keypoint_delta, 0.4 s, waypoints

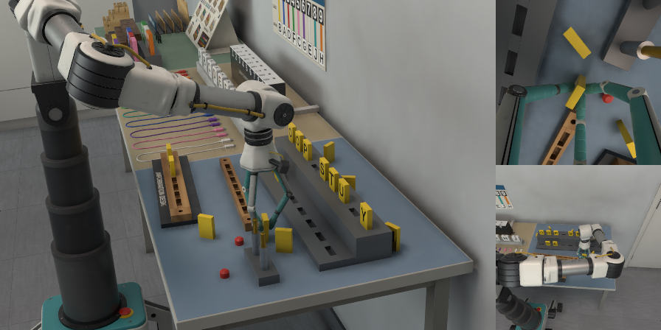R -12 776 1365, 0 100 0, -99 0 -12, 9, tips 0 -12 199, 8 8 197, -6 8 197. Base. Camera 813, -3 42 91, 100 6 0

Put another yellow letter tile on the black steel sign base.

R486470515492500499510500501t500513496i493492497m509491496
